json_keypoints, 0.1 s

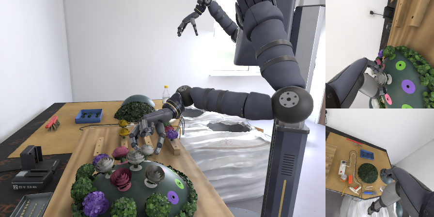R 456 -393 603, 0 0 -100, 100 0 0, 96, tips 15 -12 123, 21 106 124, 4 106 125, -13 107 122, -28 104 102. L 337 462 192, -15 65 -75, -94 -34 -11, 42, tips 15 -18 124, 24 -75 125, 6 -75 125, -10 -43 56, -22 -42 51. Base. Camera 71 1004 471, 36 -90 -24, -93 -37 1
{"right": {"points": [455.9, -393.2, 723.4, 397.7, -393.3, 603.5, 513.7, -393.1, 603.4], "thumb": [14.9, -12.0, 123.1], "index": [21.1, 105.6, 124.2], "middle": [3.9, 106.3, 125.3], "ring": [-12.6, 106.7, 121.6], "little": [-28.1, 104.4, 102.2]}, "left": {"points": [354.1, 384.4, 282.3, 307.7, 451.3, 188.9, 365.6, 472.2, 195.7], "thumb": [15.3, -17.9, 124.4], "index": [23.8, -74.7, 125.1], "middle": [6.4, -75.0, 125.3], "ring": [-10.4, -42.6, 55.5], "little": [-22.1, -41.9, 50.5]}, "base": [0.0, 0.0, 0.000]}

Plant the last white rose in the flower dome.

{"right": {"points": [455.7, -393.4, 723.5, 397.7, -393.4, 603.5, 513.7, -393.3, 603.5]}, "left": {"points": [354.5, 378.0, 295.2, 302.8, 443.1, 201.2, 371.4, 467.8, 209.2], "thumb": [15.3, -10.9, 124.4], "index": [23.8, -82.7, 125.1], "middle": [6.4, -82.0, 125.3], "ring": [-10.4, -41.6, 57.5], "little": [-22.1, -40.9, 51.5]}}
